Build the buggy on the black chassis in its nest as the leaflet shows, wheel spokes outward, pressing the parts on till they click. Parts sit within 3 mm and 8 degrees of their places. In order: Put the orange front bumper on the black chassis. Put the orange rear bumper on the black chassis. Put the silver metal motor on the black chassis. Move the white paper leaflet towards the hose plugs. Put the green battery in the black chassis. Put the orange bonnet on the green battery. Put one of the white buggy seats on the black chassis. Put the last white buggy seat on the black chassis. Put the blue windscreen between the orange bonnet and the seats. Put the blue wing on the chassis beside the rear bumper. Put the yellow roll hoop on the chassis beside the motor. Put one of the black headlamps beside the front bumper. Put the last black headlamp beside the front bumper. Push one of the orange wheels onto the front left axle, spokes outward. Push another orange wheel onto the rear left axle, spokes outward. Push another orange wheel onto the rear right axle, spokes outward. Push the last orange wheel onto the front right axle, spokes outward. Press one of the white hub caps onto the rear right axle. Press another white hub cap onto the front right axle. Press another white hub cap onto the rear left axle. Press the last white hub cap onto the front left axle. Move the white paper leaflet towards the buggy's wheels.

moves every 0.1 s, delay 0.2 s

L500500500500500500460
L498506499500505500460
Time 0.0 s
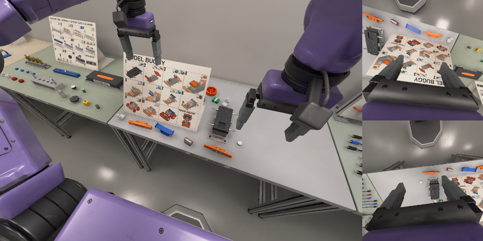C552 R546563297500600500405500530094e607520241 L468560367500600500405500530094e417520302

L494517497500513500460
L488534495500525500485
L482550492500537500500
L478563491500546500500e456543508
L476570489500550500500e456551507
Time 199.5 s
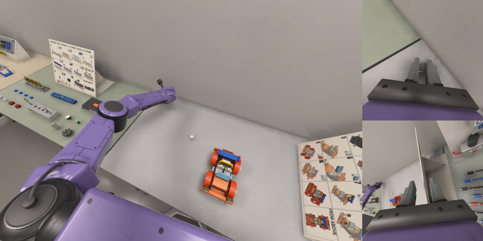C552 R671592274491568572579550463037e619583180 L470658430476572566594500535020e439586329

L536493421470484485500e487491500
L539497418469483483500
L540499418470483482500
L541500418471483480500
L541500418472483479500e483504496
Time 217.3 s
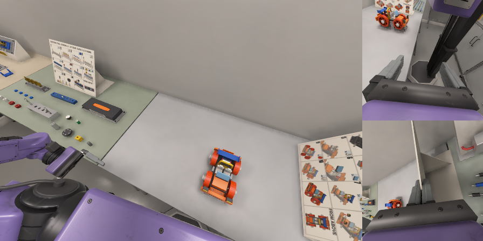C552 R667608285491568572579550463007e619584181 L420629290582542462459500409094e376541256

R500483500
R499476501
R496469501
R492464502
R486459504
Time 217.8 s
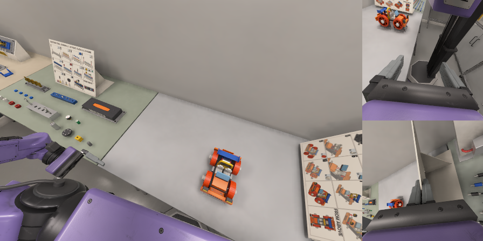C552 R666599285491569572579549463007e620583182 L420629290582542462459500409094e376541256

R481457505
R476457507
R473458508
R469461511501498500500
R466464512501496500500
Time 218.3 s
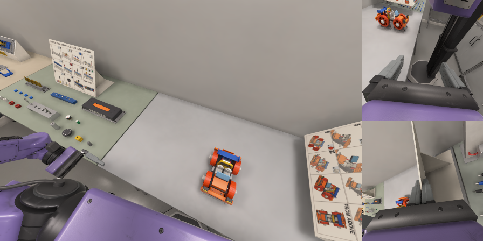C552 R658582287491569572579549463007e622581184 L420629290582542462459500409094e376541256

R464471514501493500500
R465477515501491501500
R469484514501491501500
R475490511501492501500
R485495507500495500500
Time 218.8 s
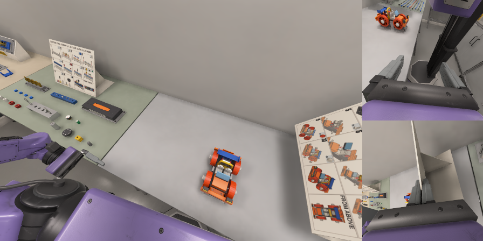C552 R642570294483568571582550472007e625578189 L420629290582542462459500409094e376541256

R493498503500497500500
hold
hold
R500499499
hold
hold
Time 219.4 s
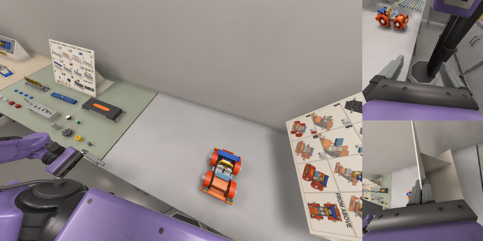C552 R639569295480568570583549475007e626577190 L420629290582542462459500409094e376541256

hold
R499499499
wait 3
R493498503500497501500
R486498507500494501500
R477498512500490501500
R472499515500486500500
R466499518500482500500
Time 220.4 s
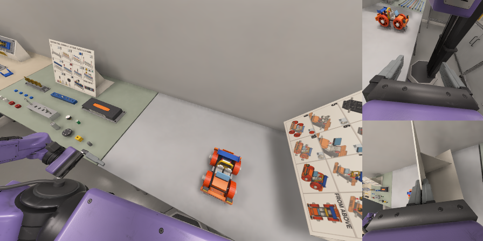C552 R635569297476568569584550480007e626576192 L420629290582542462459500409094e376541256

R462499521500478500500
R456499524500475501500
R453499525500472501500
R450499526500470500500
R449499526501469500500
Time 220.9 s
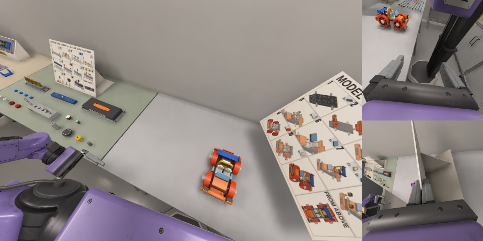C552 R617569307453568556586550511007e630570203 L420629290582542462459500409094e376541256

R448499525501469500500
R447500524500469501500e501483552
R445499522500469500500e497483556
R442499522500469501500e492484560
R440499521500470500500e487484558
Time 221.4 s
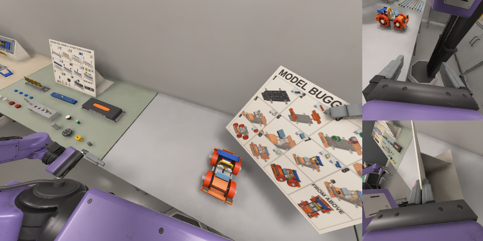C552 R596569317434568530573550547007e632561225 L420629290582542462459500409094e376541256

R437499520500472500500
R435499518500475500500
R435499516500478501500
R435499515500484500500
R435499514500489500500
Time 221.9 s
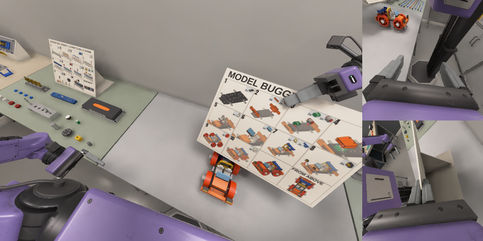C552 R566568327427568496542550576007e624554251 L420629290582542462459500409094e376541256

R434499513
R434499511
R433499510
R433499509
R433499510
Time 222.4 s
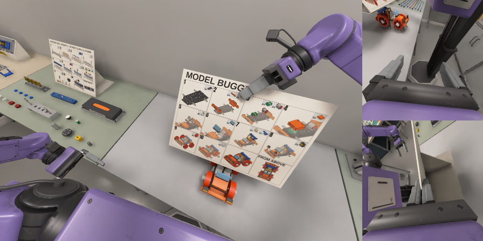C552 R536568333428568488534550580007e612551267 L420629290582542462459500409094e376541256

R433499510
R433499510
R433499510
R434499511
R434499512
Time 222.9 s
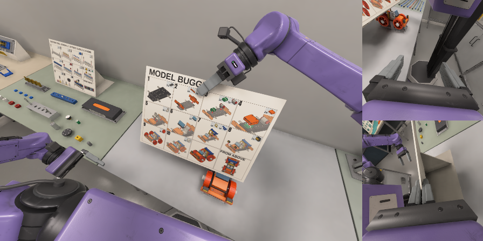C552 R505568338428568488534550580007e596549280 L420629290582542462459500409094e376541256

R434500514
R437504514
R450522512
R467541509
R486554506
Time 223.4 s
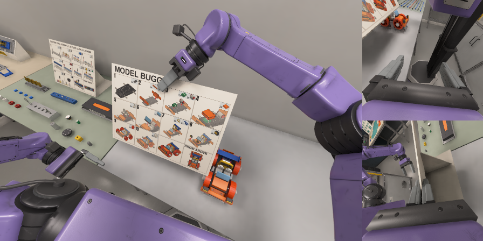C552 R478570343428568488534550580007e572550289 L420629290582542462459500409094e377541256

R498555502
R503550501
R503544500
R501537500
R500532499
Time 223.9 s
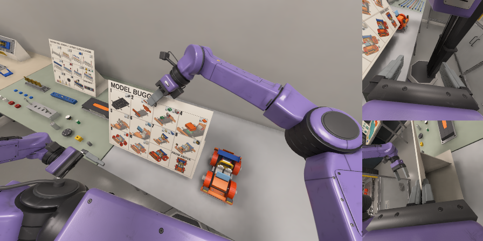C552 R472594345427568489534549580007e571561292 L420628290582542462459500409094e376541256

R501524499
R502517499
R501509499
Re499498500
R500500500
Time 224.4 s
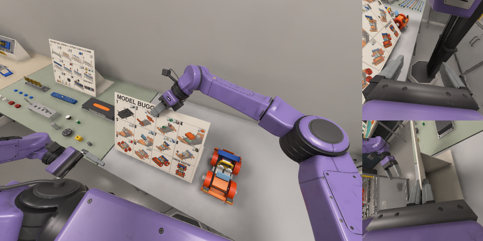C552 R472605345428568489535549580007e572567292 L420629290582542462459500409094e376541256

hold
hold
R501499499499500500500
hold
R500501499
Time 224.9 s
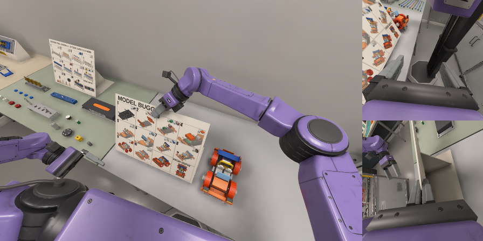C552 R472605345428568489535550580007e572566292 L420629290582542462459500409094e376541256

R500504500
R500506500
R501506500
hold
hold
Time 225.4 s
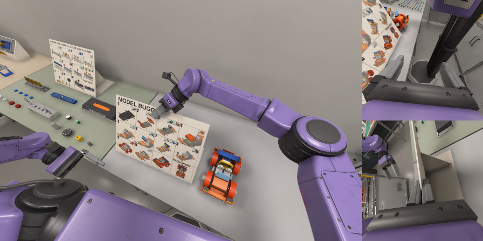C552 R472607345428568489535550580007e572567292 L420629290582542462459500409094e376541256

R500501499500500500540
R500501499500500500540
R500501499500500500536
hold
hold
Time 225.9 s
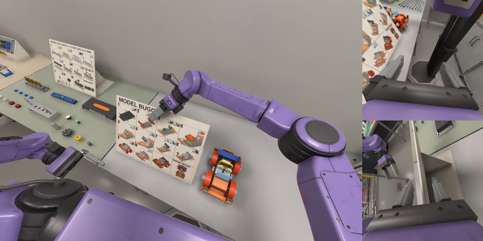C552 R472608345428568489534550579055e572568292 L420629290582542462459500409094e376541256

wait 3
R505492503
R511483506
R520470511
R528462512
R543458508
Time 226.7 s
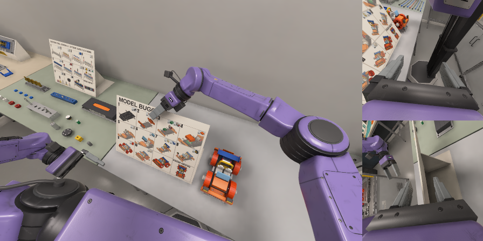C552 R476603346428568488534550579055e573565292 L420629290582542462459500409094e376541256

R558462501500499500539
R571470494
R577477490
R579484487
R579488485
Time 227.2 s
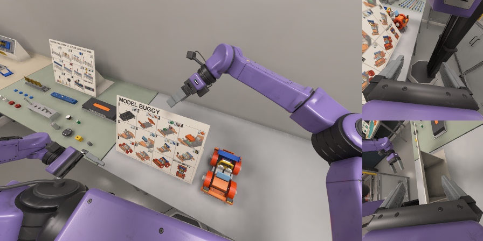C552 R501587347427568489534550580094e590559286 L420629290582542462459500409094e376541256

R579492483
R579495482
R579498480
R579501479
R578504478
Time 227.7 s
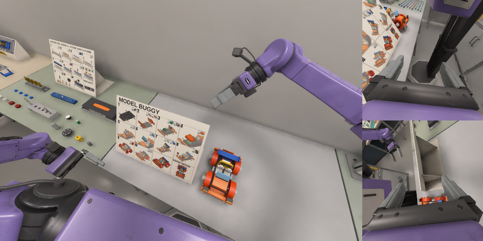C552 R536583340427568489534550580094e611558271 L420629290582542462459500409094e376541256

R576507477
R569509477
R559510479
R545509483
R532508487
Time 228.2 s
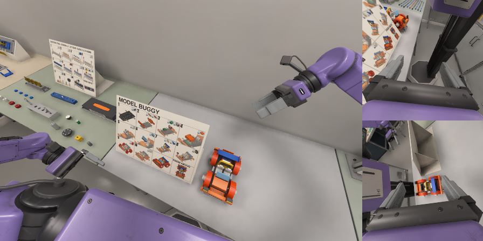C552 R568586330427568489534550580094e623559254 L420629290582542462459500409094e376541256

R518506492
hold
hold
hold
hold
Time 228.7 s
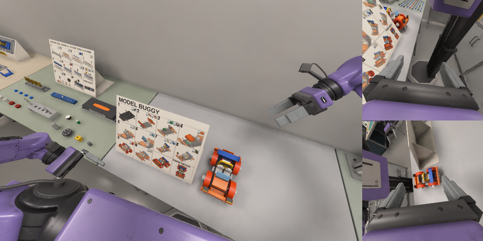C552 R577588326428568488534550580094e626560250 L420629290582542462459500409094e376541256

R500500500
hold
hold
hold
hold
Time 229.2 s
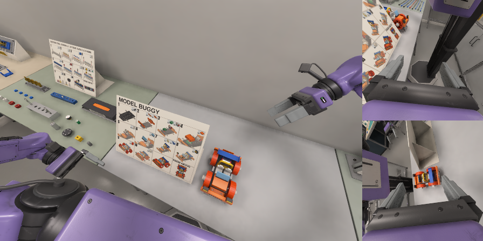C552 R577588327428568488534550580094e625560250 L420629290582542462459500409094e376541256

hold
hold
hold
hold
hold
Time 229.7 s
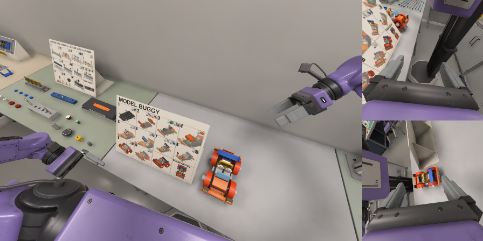C552 R577588327428568488534550580094e625560250 L420629290582542462459500409094e376541256

done
